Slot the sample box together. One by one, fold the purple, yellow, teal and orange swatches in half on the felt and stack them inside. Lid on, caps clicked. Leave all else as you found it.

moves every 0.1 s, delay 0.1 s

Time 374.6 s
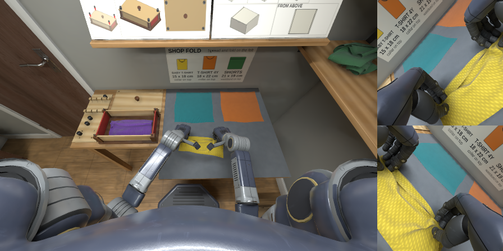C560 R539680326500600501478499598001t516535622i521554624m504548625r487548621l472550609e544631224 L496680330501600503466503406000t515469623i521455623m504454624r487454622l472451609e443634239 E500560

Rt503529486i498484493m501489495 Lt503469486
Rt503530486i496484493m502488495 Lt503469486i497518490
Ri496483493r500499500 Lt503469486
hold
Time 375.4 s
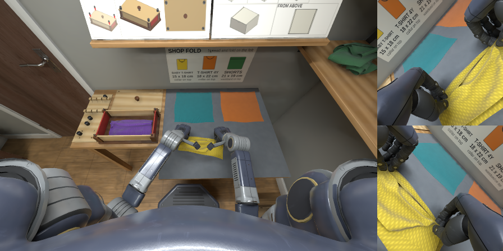C560 R539680326501600501479499598000t516536623i518552624m506549626r487547622l472549609e544631224 L496680330501600503466503406000t517466623i521453624m507454625r487454622l472451609e443634239 E500560

R499498497 L499497498
R499493495t503533484i500482491 L499492496
R500484494i501481491 L500485493499500500500
R501479493 L500480491
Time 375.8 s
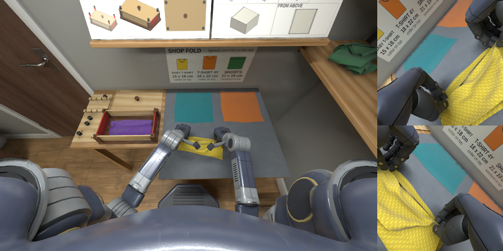C560 R539678325501600500479500598000t516536623i519553625m502548626r487547622l472549609e543631223 L495678329501600502466503406000t517466623i521453624m507455625r487454622l472451609e443634238 E500560

R500478493 L500478491
R499478493t504533484i500480491 L500478491499500501500
R499478495 L499478493
R500478496e498500503 L499478494499500500500
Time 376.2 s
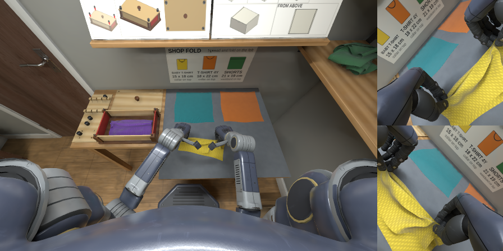C560 R539669323500600501479500598000t516537623i519553625m502548626r487547622l472549609e543630221 L495669326501600501467501406000t517466623i521453624m507455625r487454622l472451609e442634238 E500560

R500478498500499500500i499479490 L499478495
R499478499m503489494 L499478497500499500500
R498477500500498500500 L498478499
R498477501 L498478499500498500500
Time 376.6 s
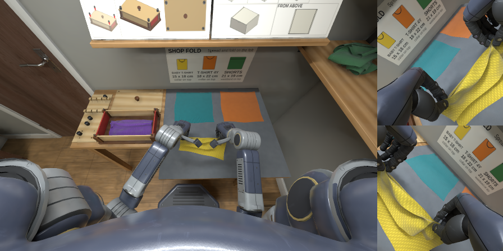C560 R538660322500600501478499597000t517538623i520554626m502547625r487547622l472549609e543630223 L495660324501600501467501406000t517466623i521453624m507455625r487454622l472451609e443634239 E500560

R498478503500498500500 L498477500
R497478503 L498477501499498500500m498508495
R497478503499498500500 L497477501
R498478503 L497478500500499500500
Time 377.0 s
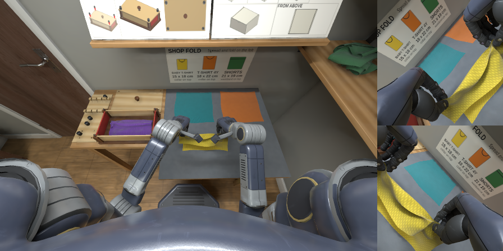C560 R537650323501600501475499597000t517538623i520554626m503547626r487547622l472549609e547632229 L494650324501600500470500405000t517466623i521453624m507455625r487454622l472451609e446634242 E500560

R498482502500499501500 L498482500500499501500t503468485
R498487501 L498487500500499501500
R499493500500499500500
L499498499
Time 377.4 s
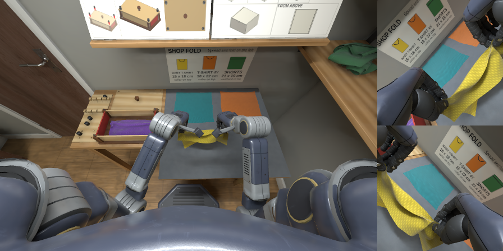C560 R537642324500600500474500596000t517538623i520554626m503547626r487547622l472549609e550633236 L493642325500600500471500404000t517465623i521453625m505456624r487454622l472451609e449634246 E500560

L500499499
hold
hold
hold
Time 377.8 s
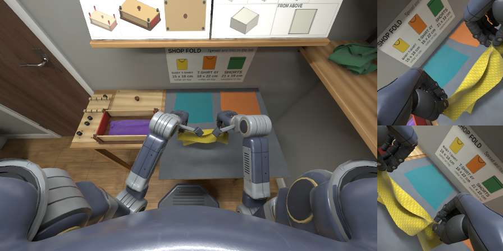C560 R537642324500600500473500596000t517538623i520554626m503547626r487547622l472549609e551634236 L493642325500600500471500404000t517465623i521453625m505456624r487454622l472451609e450634246 E500560

hold
hold
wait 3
R497494501501500500500 L496494501501500499500e503500498
R493488502503500501500 L492488503503500499500
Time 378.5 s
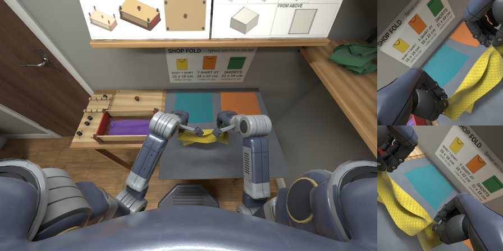C560 R536642324500600500473500596000t517538623i520554626m503547626r487547622l472549609e551634236 L493642325500600500471500404000t517465623i521453625m505456624r487454622l472451609e450634246 E500560

R488482504504500501500 L488482504504500499500
R485477506505500501500 L484478506505500499500
R483475507505500502500 L483476507505500498500
R483475506505500502500 L483476506505500498500
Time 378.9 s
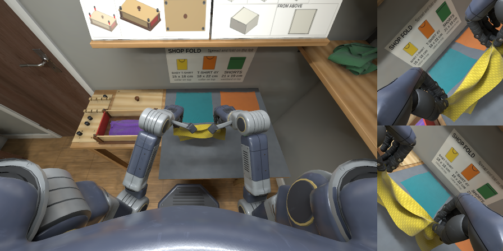C560 R531633327499600507473493596000t517538623i520554626m503547626r487547622l472549609e554634241 L487633328502600506471507404000t517465623i521453625m505456624r487454622l472451609e451634246 E500560

R483476506505500501500 L482476506506500499500
R482478506506500501500 L481477506506500499500
R480482505505500502500 L480481505504500499500
R478485504504500502500 L478485504503499499500
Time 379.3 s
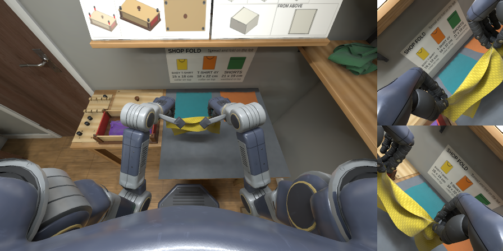C560 R523624330496599514473485595000t517538623i520554626m503547626r487547622l472549609e557633251 L479623331505599514472515405000t517465623i521453625m505456624r487454622l472451609e453633249 E500560

R475489503 L475489504
R473492503 L473493503501500500500
R471496503 L471496503
R470498502 L470498502
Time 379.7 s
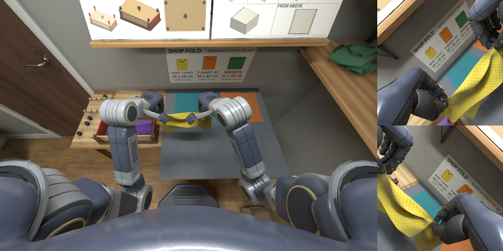C560 R512619332495598517473483595000t517538623i520554626m503547626r487547622l472549609e558632261 L468619333505598517472518406000t517465623i521453625m505456624r487454622l472451609e455633252 E500560

R470499502e497493523 L469499501
R470499502 L469499501
R470499502 L470499502
R470498501 L470499502
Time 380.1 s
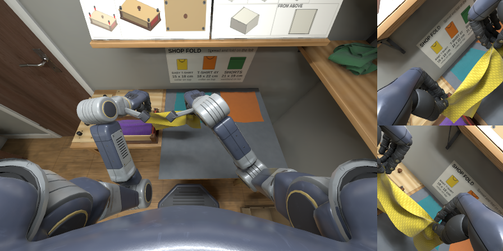C560 R499619334495599517473483595000t517538623i520554626m503547626r487547622l472549609e556629271 L455619334505598517472518406000t517465623i521453625m505456624r487454622l472451609e455633255 E500560

R470498501501499500500 L470499502500499500500e503497515
R470499502 L470499502e503496517
R470499502 L470499501
R470499501 L470498501
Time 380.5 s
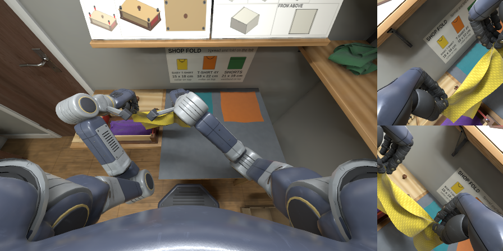C560 R486619335496598517473482595000t517538623i520554626m503547626r487547622l472549609e551625279 L442619335505598517473518405000t517465623i521453625m505456624r487454622l472451609e455631261 E500560

R470499501 L470499501
R470499501 L470499501
R470499501 L470499501
R471499501499499500500 L470500500499499500500
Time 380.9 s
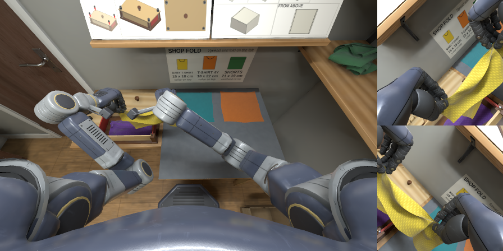C560 R472618336496598517473482595000t517538623i520554626m503547626r487547622l472549609e544620286 L428618336505598517473518405000t517465623i521453625m505456624r487454622l472451609e454629269 E500560

R471500500 L470500499
R470500499 L470500499499500501500
R470500499e481486509 L471500499
R471500499499500500500 L471500499
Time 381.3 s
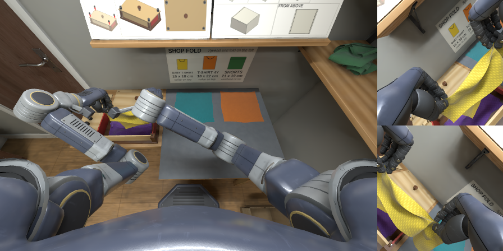C560 R459619336496599516472484595000t517538623i520554626m503547626r487547622l472549609e535615290 L415619336505599515473516405000t517465623i521453625m505456624r487454622l472451609e449626277 E500560

R471500499 L470500500499499501500
R470500499 L471500499
R471500500499499501500 L471500499
R472500499 L472500499
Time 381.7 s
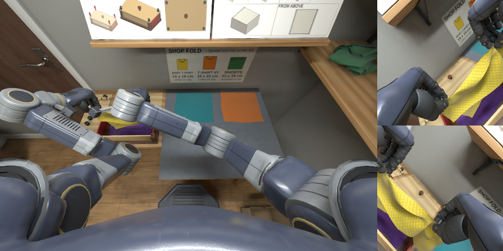C560 R445619336496599514472485595000t517538623i520554626m503547626r487547622l472549609e526609292 L402619336504599514474515405000t517465623i521453625m505456624r487454622l472451609e442623283 E500560

R478500499 L477500499e487491511
R484500499500500500500 L484500499499499501500
R493499499 L493499499
hold
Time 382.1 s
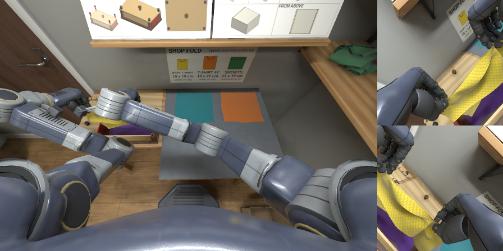C560 R436620337496599513471486595000t517538623i520554626m503547626r487547622l472549609e518604292 L392620337504599513474514404000t517465623i521453625m505456624r487454622l472451609e437619287 E500560

hold
hold
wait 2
R502499500 L502499499
hold
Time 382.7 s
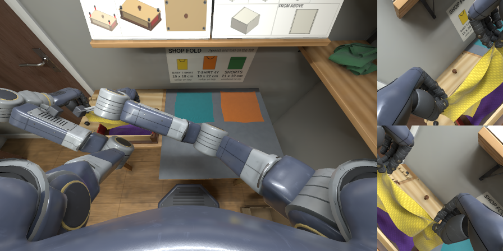C560 R436620337496599513471486595000t517538623i520554626m503547626r487547622l472549609e518604292 L392620337504599513474514404000t517465623i521453625m505456624r487454622l472451609e436619287 E500560

R502499499
hold
hold
hold
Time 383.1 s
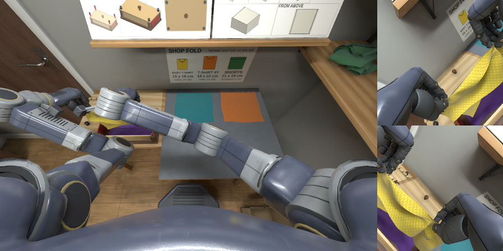C560 R436619337496599513471486595000t517538623i520554626m503547626r487547622l472549609e518604293 L392620337504599513474514404000t517465623i521453625m505456624r487454622l472451609e437619287 E500560

hold
hold
R500503498 L500502498500501500500
R499507498499500500500 L498506498499501500500
R497511498498500499500 L496510498497500500500
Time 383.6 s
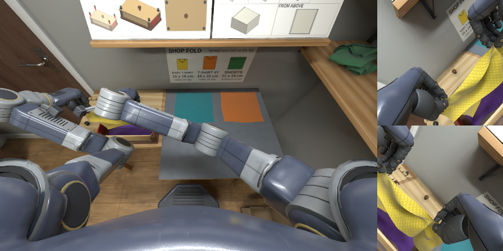C560 R436620337496599513471486595000t517538623i520554626m503547626r487547622l472549609e518604292 L392620337504599513474514404000t517465623i521453625m505456624r487454622l472451609e436619287 E500560

R496514497498500499500 L494513497496500501500
R496515497498500499500 L494514497496500502500
R496516497497500500500 L496514498496500502500
R496516497497500500500 L499515499495500502500
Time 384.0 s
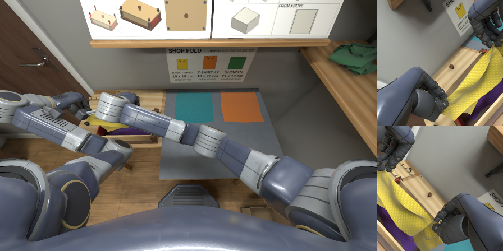C560 R434626336498599510471490595000t517538623i520554626m503547626r487547622l472549609e517604291 L390626336503600508473508404000t517465623i521453625m505456624r487454622l472451609e436620285 E500560

R498516497497500499500 L501516499495500502500
R499515498497500499500 L502516500495500502500
R499516499496500499500 L501516501495500501500
R500516500495500499500 L502516501
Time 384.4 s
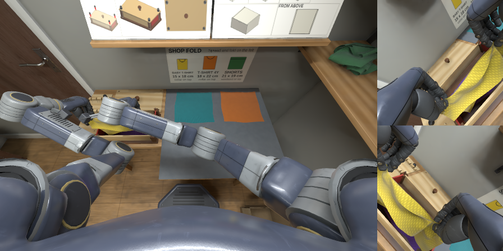C560 R433633335499600505471495596000t517538623i520554626m503547626r487547622l472549609e516605290 L389633336500600500473500404000t517465623i521453625m505456624r487454622l472451609e436622283 E500560

R501516501495500499500 L502515501499500501500
R502516501496500499500 L503515502
R502515502497500499500 L504515503
R503515503 L504515503
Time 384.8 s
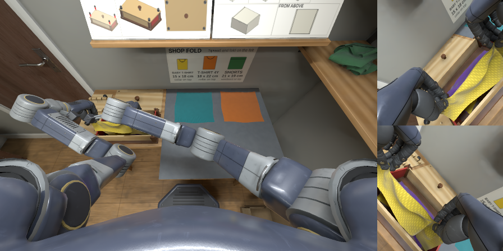C560 R433641335501600498471502596000t517538623i520554626m503547626r487547622l472549609e515605289 L389640336499600497473497404000t517465623i521453625m505456624r487454622l472451609e438623281 E500560

R503515504 L503515503
R504516504 L503516503
R504516504 L503516503
R504516504 L503515502
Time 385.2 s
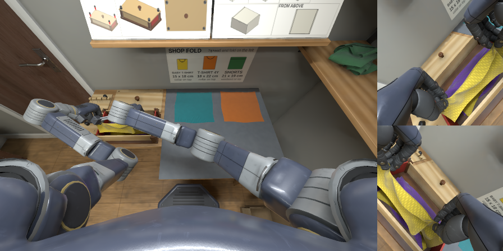C560 R433648337502600496471504596000t517538623i520554626m503547626r487547622l472549609e515606288 L391648338499600497473497404000t517465623i521453625m505456624r487454622l472451609e440625278 E500560

R504515504 L503515502
R504515504 L503515503
R504515505e502499502 L503514504
R504514506501500501500 L503513506503500499500
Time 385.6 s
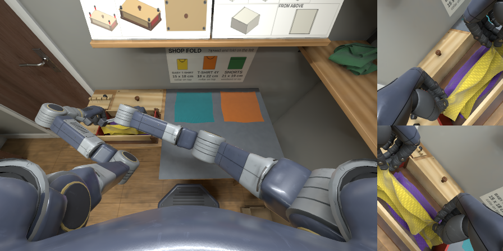C560 R435655340501600497471504596000t517538623i520554626m503547626r487547622l472549609e516607288 L391655340499600497473497404000t517465623i521453625m505456624r487454622l472451609e441626276 E500560

R504512507503500501500 L503511508506500498500
R503511508505500502500 L502509510508499498500
R503508511508500503500 L501508512509499498500
R503507512510500503500 L502508512509500498500
